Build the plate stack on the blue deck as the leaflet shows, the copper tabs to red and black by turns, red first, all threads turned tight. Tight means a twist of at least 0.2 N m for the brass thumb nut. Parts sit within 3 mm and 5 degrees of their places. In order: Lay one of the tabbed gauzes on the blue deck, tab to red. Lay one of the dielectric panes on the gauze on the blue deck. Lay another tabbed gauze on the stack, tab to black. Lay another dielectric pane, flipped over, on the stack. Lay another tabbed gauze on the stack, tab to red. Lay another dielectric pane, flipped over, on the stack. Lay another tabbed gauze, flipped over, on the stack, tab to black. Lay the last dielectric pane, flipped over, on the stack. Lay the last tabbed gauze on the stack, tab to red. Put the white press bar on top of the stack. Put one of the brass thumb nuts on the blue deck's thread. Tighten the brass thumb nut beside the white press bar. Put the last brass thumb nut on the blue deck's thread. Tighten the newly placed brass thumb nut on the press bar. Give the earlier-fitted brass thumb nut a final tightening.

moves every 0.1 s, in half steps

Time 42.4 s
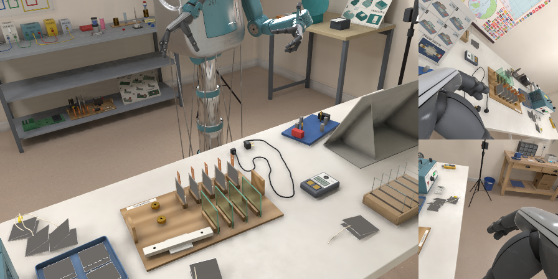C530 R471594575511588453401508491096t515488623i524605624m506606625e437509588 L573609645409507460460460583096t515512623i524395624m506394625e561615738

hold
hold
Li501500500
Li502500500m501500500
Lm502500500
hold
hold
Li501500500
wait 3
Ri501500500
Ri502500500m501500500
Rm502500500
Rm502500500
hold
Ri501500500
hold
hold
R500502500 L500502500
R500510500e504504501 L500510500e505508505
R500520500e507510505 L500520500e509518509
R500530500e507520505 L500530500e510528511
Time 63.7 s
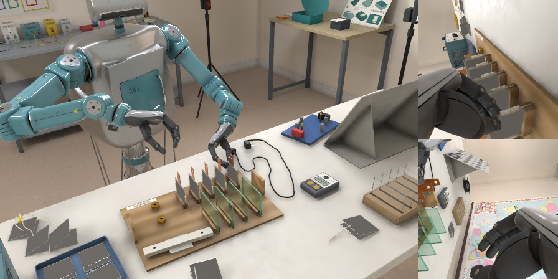C530 R466630468550569447586468540022t515528625i524565626m506565625e351613488 L507676513536557427590500545000t515459624i524446625m506446625e501655627

L500486500
L500478500
L502468500500502498500
L505458503502502498500
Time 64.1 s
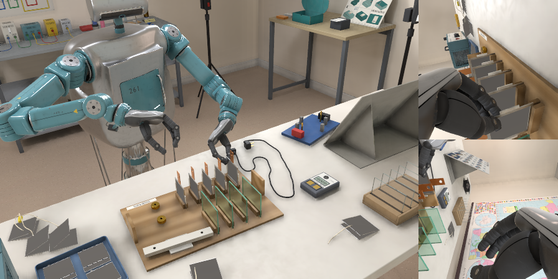C530 R466630468550569447586468540022t515528625i524565626m506565625e351613488 L508671513536557426590499544000t515459624i524446625m506446625e502653626

L512452512505504493500
L521446521508504485500
L534444535511506478500
L542446548514508474500
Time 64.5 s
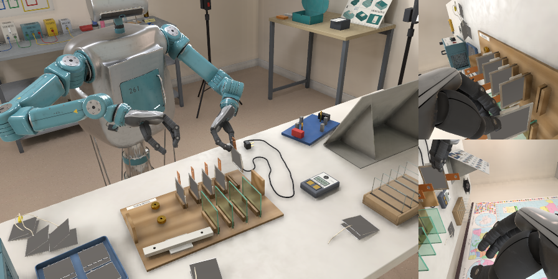C530 R466630468550569448586468540022t515528625i524565626m506565625e351613488 L511662517539557428590491542000t515459624i524446625m506446625e509647628

L551452557518510471500
L558458562520508471500
L563464565520506471500
L565470567520506471500
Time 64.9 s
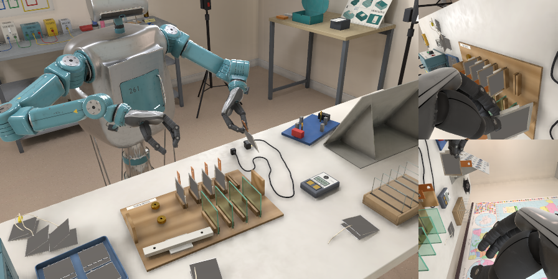C530 R466630468550569448586468540022t515528625i524565626m506565625e351613488 L525651531549556433587463532000t515459624i524446625m506446625e517637634

L565474569522506470500
L566478571522504472500
L568480573522500474500
L570484572522500474500
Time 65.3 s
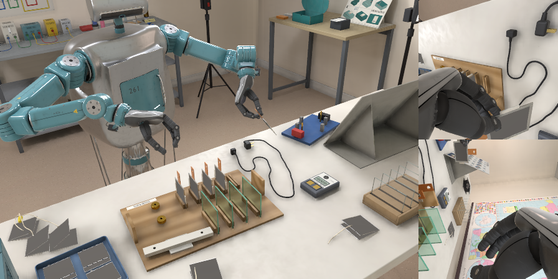C530 R466630468550569448586468540022t515528625i524565626m506565625e351613488 L540646547558555440578442522000t515459624i524446625m506446625e522629642

L568486573522500474500
L568488573523498476500
L567490571523496478500
L569492570523494480500
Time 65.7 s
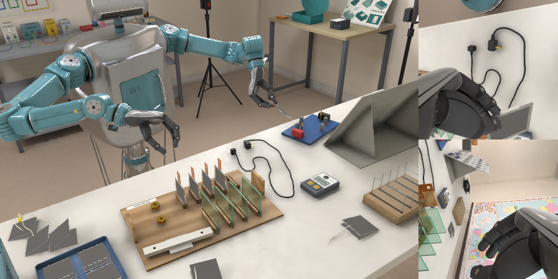C530 R466630468550569448586468540022t515528625i524565626m506565625e351613488 L553643561567553448567427513000t515459624i524446625m506446625e525623650

L570494572524492482500
L568496573524492482500
L570498572522492484500
L570502572522490486500
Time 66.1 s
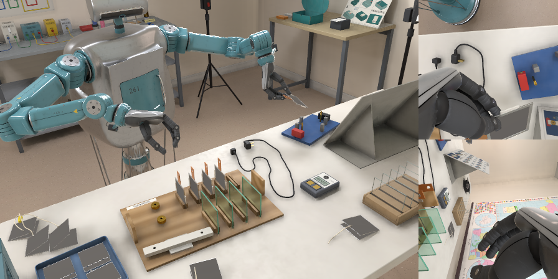C530 R466630468550569448586468540022t515528625i524565626m506565625e351613488 L570642578578550462555417502000t515459624i524446625m506446625e526618656

L570506572520490487500
L567508571520490487500
L560512564519490491500
L551512555515490494500
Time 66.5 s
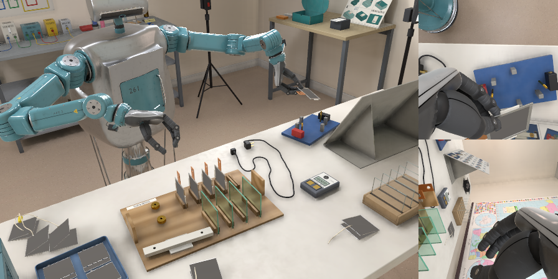C530 R466629468550569447586468540022t515528625i524565626m506565625e351613488 L585644594584548475548413493000t515459624i524446625m506446625e526616660

L536512539511492494500
L522508523
L510504511502498500500
L503502504502498500500
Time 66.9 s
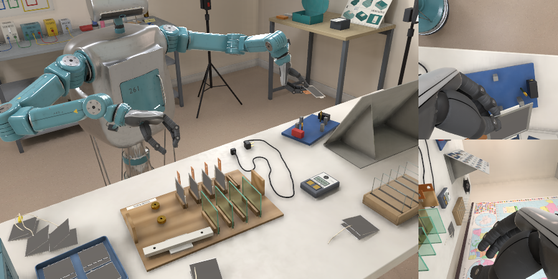C530 R466630468550569447586468540022t515528625i524565626m506565625e351613488 L591645600586547481546412490000t515459624i524446625m506446625e526616661

hold
L500500498
hold
L500510498
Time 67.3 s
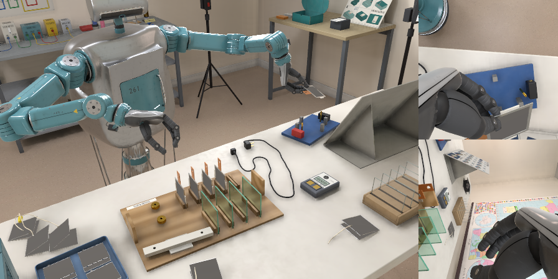C530 R466630468550569447586468540022t515528625i524565626m506565625e351613488 L591646600586547482546412490000t515459624i524446625m506446625e526616661

L497524496
L497546494498500500500
L495564493
L495574493498498500500
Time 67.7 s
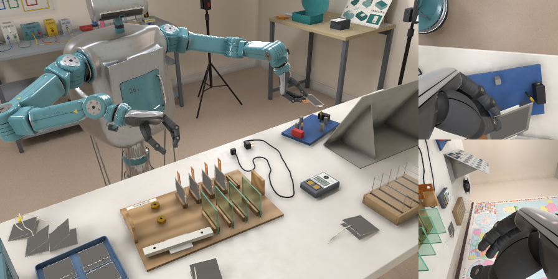C530 R466630468550569448586468540022t515528625i524565626m506565625e351613488 L590657598586547481546412491000t515459624i524446625m506446625e525620661

L495572491
L495554493
L495532497
L498514500t501489496i499504499m500505498
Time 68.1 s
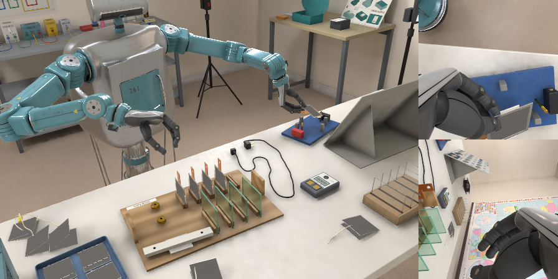C530 R466630468550569448586468540022t515528625i524565626m506565625e351613488 L589667597586547482546412491000t515459624i524446625m506446625e524625660

hold
hold
hold
L500504500
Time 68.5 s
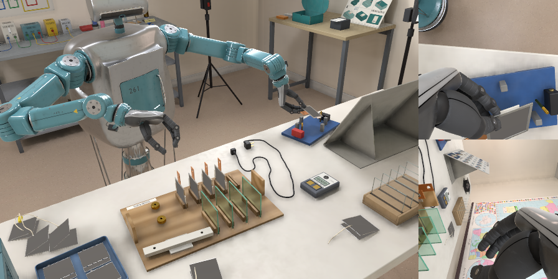C530 R466630468550569447586468540022t515528625i524565626m506565625e351613488 L589667597586547482546412491000t515458624i524446625m506446625e523625660

L500510500
L500518500
L500522500
L500522500
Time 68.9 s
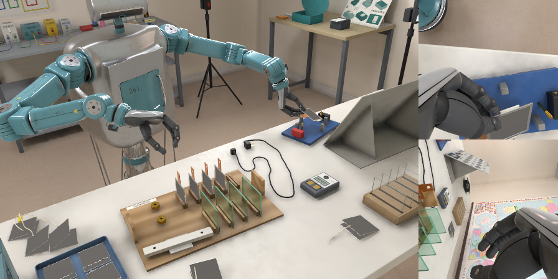C530 R466630468550569447586468540022t515528625i524565626m506565625e351613488 L589671597586547482546412491000t515458624i524446625m506446625e523626660

L500522500
L500522500
L500524500500498502500
L500522500
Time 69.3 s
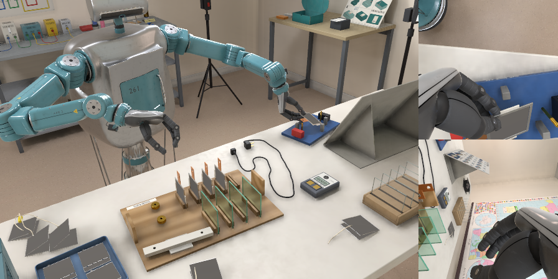C530 R466630468550569447586468540022t515528625i524565626m506565625e351613488 L589675598586548482547412491000t515458624i524446625m506446625e523628660

L500522500500500502500
L500520500501500504500
L500520500501500508500
L502520498502500510500
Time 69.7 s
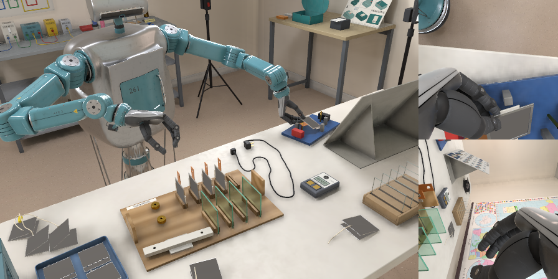C530 R466629468550569447586468540022t515528625i524565626m506565625e351613488 L589680597584552483551414491000t515458624i524446625m506446625e522629658

L502518498502500512500
L502516500502500512500
L502516500502500510500
L502514500501500508500
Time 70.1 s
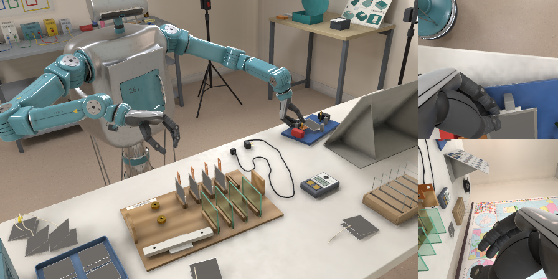C530 R466629468550569447586468540022t515528625i524565626m506565625e351613488 L590684597580558484557419490000t515458624i524445626m506445626e522630654

L502508500t500493498i499504499m500505498
L502504500503500504500t500498499i500501499m500502499
L504500499503500506500t500501500i500500499m500500499
L506498499502500510500t500501500i500499500m500499500
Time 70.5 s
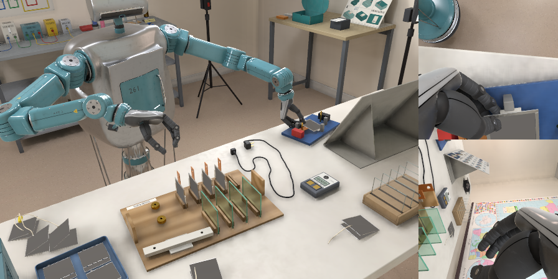C530 R466629468550569447586468540022t515528625i524565626m506565625e351613488 L590685597578561484560421489000t515459624i524444625m507444626e523629652

L508498499502500514500t500502500i500498500m500498500
L506498499502500514500t500502500i500498500m500498500
L502500500502500512500t500507500i500495500m499495499
L496500503501500508500t500508500i500494500m500494499
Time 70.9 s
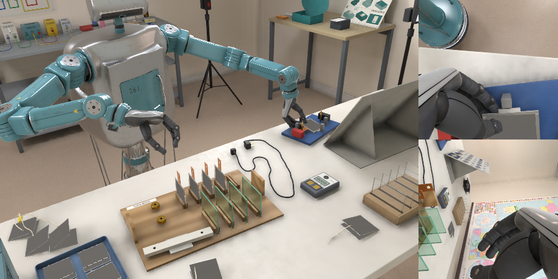C530 R466630468550569447586468540022t515528625i524565626m506565625e351613488 L591685597572568485567427488005t515462624i524442625m506442626e523628646

L489500506i500497500
L485500510
L483500511t501503500i500499500m500494501
L483494509500500498500t501504500i500497500m500492501
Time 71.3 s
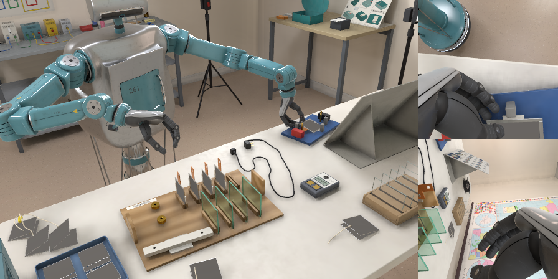C530 R466630468550569448586468540022t515528625i524565626m506565625e351613488 L588684599571569485568428487016t515469624i524438625m506437625e523628650

L485484508499500494500m500492501
L487472508498500490500t500502500m500494501
L489460508498500490500i500499500m500501500
L491450505499500492500m500503500
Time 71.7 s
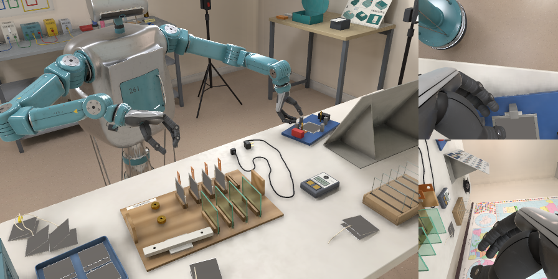C530 R466630468550569448586468540022t515528625i524565626m506565625e351614488 L585677601575564485563423488023t515472624i524435625m506432626e523627657

L492446503499500492500m500504500
L494456503m500502500
L496470503500500498500
L498484500
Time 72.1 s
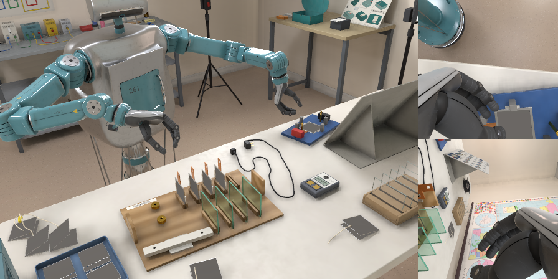C530 R466629468550569447586468540022t515528625i524565626m506565625e351613488 L584669601577562484561421488022t515472624i524435625m506434626e524624660

L500494500
hold
hold
R504506499503500504500 L496494499498498500500
R510514500503498508500 L487486494494496501500
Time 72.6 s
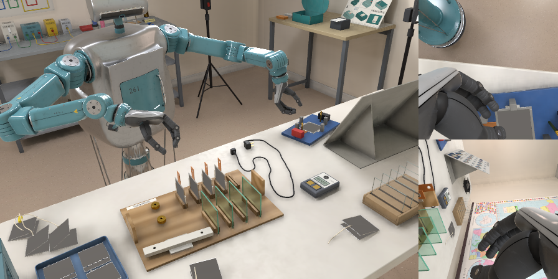C530 R466630468549570448586469540022t515528625i524565626m506565625e351614488 L583668601577562484561421489022t515472624i524435625m506434626e524624661

R520526499506498511500 L476474489487492506500
R528536498511496517500 L465464485483488509500
R536546497514496522500 L458454480479484509500
R540554498516494526500 L452448479476480512500
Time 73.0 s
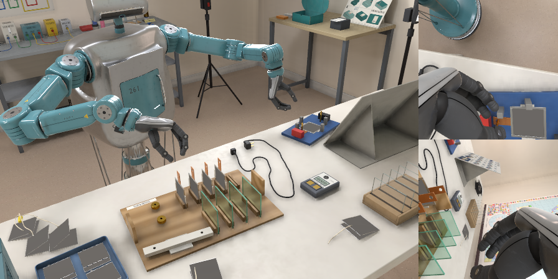C530 R470636468543577453588475540022t515528625i524565626m506565625e361616486 L578662599576563483564423501022t515472624i524435625m506434626e524623663

R542558500516494528500 L450446477474480512500e501486518
R542556500516494526500 L450444477474482512500
R542556498516494526500 L450444479476482512500
R542556498514496526500 L448444478476480512500
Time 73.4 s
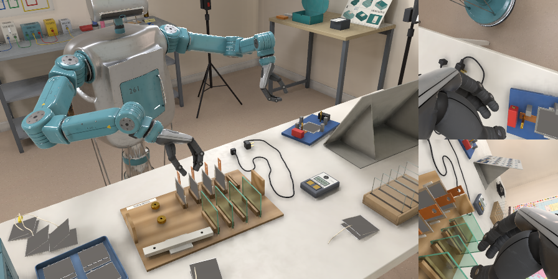C530 R480651468526591467590489542022t515528625i524565626m506565625e377619485 L565649593572567482569433527022t515472624i524435625m506434626e524620667

R540550498514496524500 L450444477474480512500
R534544499511496521500 L450444477474482512500
R522530499508496515500 L450446477474482512500
R512518500503498510500 L450446477476482512500
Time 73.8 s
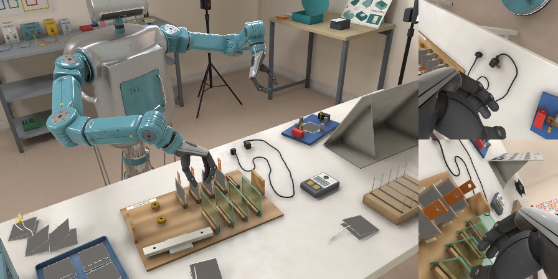C530 R486660468513596476590499544022t515528625i524565626m506565625e393620488 L554637588569569479569447549022t515472624i524435625m506434626e524619669

R506508499 L455450481477484512500
L461458484479486509500
R500500500 L472472488485490506500
L483482493491494505500
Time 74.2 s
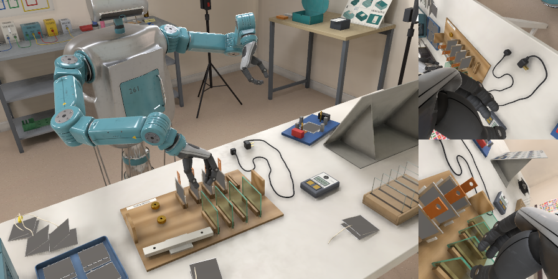C530 R487661468511597476590500544022t515528625i524565626m506565625e394620488 L546628585567571476566459563022t515472624i524435625m506434626e524618669

hold
hold
L500500500
hold
R500502500
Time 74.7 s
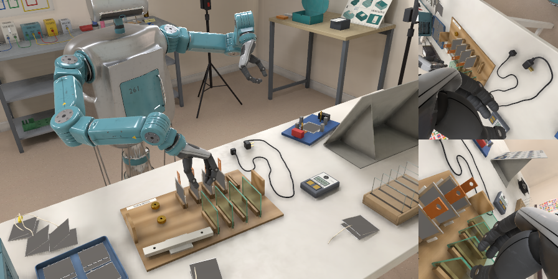C530 R487661468511596476590500544022t515528625i524565626m506565625e394620488 L545627585566571475566461565022t515472624i524435625m506434626e524618669

R502506498
R501512496
R503522493502500500500
R505530491
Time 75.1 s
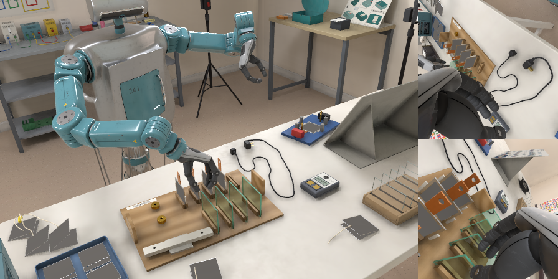C530 R487665467512597477590500544022t515528625i524565626m506565625e395621489 L545627585566571475566461564022t515472624i524435625m506434626e524618669

R505530493
R503526493
R503524493
R503522495
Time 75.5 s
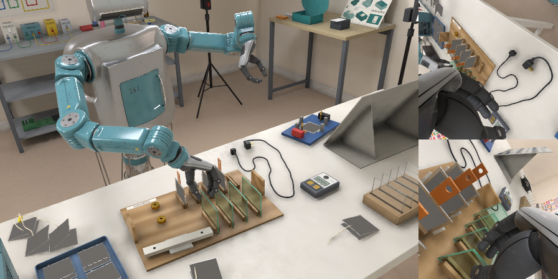C530 R488670465512597477590500544022t515528625i524565626m506565625e397624490 L545627585566571475566461564022t515472624i524435625m506434626e524618669

R501516496
R502510498
hold
hold
Rt500504500i500496500m500497500
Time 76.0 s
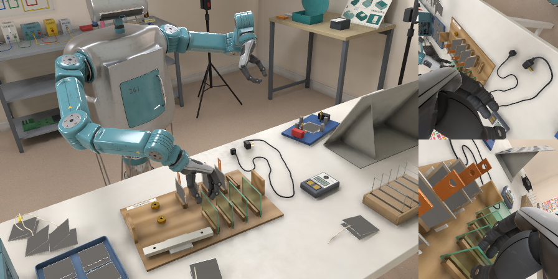C530 R488672465512597477590500544022t515528625i524565626m506565625e398625490 L545627585566571475566461564022t515472624i524435625m506434626e524618669

R500500498t500506500i500494500m500495500
Rt500506500i500494500m500495500
Rt500506500i500493500m500495500
Rt500505500i500494500m500495500
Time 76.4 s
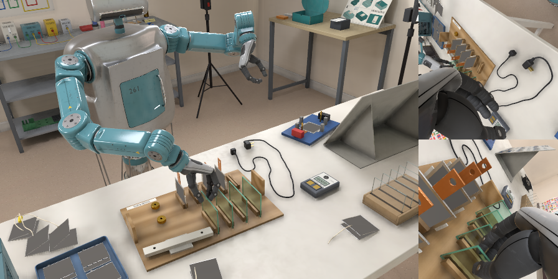C530 R488672464512597477590500544009t516535625i524559626m506560626e398625490 L545627585566571475566461564022t515472624i524435625m506434626e524618669

Rt500505500i500493500m500495500
Rt500505500i500494500m500494500
Rt500506499m500494499
Rt500505498i499495498m500498499
